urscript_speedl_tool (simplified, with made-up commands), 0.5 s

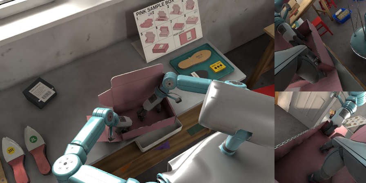R 65 1134 635, 1 100 -6, -90 -1 -43, 82, tips 12 1 124, 21 100 126, 4 96 125. L -72 1129 536, -14 99 -7, -85 -15 -50, 0, tips 13 -31 123, 20 -42 122, 5 -45 123. Base. Camera 1931, 0 82 57, 100 0 0

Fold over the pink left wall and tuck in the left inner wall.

right: speedl(in_tool([0.000, 0.000, 0.000, 0.00, 0.00, 0.00]), a=5)
right: rq_move(29)
right: set_thumb([0.000, 0.000, 0.000])
right: set_index([0.000, 0.000, 0.000])
right: set_middle([0.000, 0.000, 0.000])
left: speedl(in_tool([-0.002, 0.004, -0.029, 0.34, 0.00, 0.01]), a=5)
left: rq_move(255)
left: set_thumb([0.000, 0.000, 0.000])
left: set_index([0.000, 0.000, 0.000])
left: set_middle([0.000, 0.000, 0.000])
set_base([0.000, 0.000, 0.000])
